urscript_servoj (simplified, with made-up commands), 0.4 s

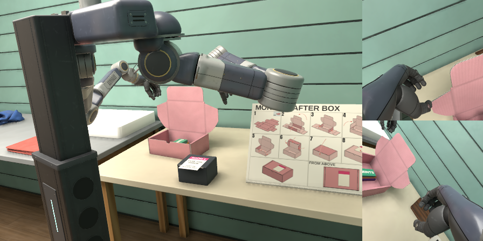R joints 53 73 -85 118 44 -56 27, 502 -88 296, 36 4 -93, 72 62 31, 30, tips 15 24 125, 21 69 125, 4 69 126, -13 70 121, -27 72 109. L joints 61 48 -39 80 51 -68 3, 595 418 257, 28 -29 -92, -95 -24 -21, 35, tips 15 -22 124, 21 -72 125, 4 -72 125, -12 -72 121, -27 -74 109. Torso joints 640. Base. Camera -463 -807 532, 68 68 -25, 69 -72 -8
right: servoj([0.9193, 1.2813, -1.4876, 2.0610, 0.7612, -0.9753, 0.4794])
right: rq_move(176)
right: set_thumb([0.015, 0.024, 0.125])
right: set_index([0.021, 0.069, 0.125])
right: set_middle([0.004, 0.069, 0.126])
right: set_ring([-0.013, 0.070, 0.121])
right: set_little([-0.027, 0.072, 0.109])
left: servoj([1.0625, 0.8367, -0.6856, 1.4018, 0.8985, -1.1782, 0.0575])
left: rq_move(163)
left: set_thumb([0.015, -0.022, 0.124])
left: set_index([0.021, -0.072, 0.125])
left: set_middle([0.004, -0.072, 0.125])
left: set_ring([-0.012, -0.072, 0.121])
left: set_little([-0.027, -0.074, 0.109])
set_torso([0.640])
set_base([0.000, 0.000, 0.0000])

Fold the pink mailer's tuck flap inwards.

right: servoj([0.4895, 1.2993, -1.3937, 1.8994, 0.5613, -1.2177, 0.8118])
right: set_thumb([0.015, 0.025, 0.124])
right: set_index([0.022, 0.070, 0.126])
right: set_ring([-0.012, 0.070, 0.122])
left: servoj([1.0611, 0.8373, -0.6860, 1.4032, 0.8899, -1.1775, 0.0690])
left: rq_move(162)
left: set_middle([0.004, -0.071, 0.125])
left: set_ring([-0.012, -0.072, 0.122])
set_base([0.000, 0.000, 0.0001])
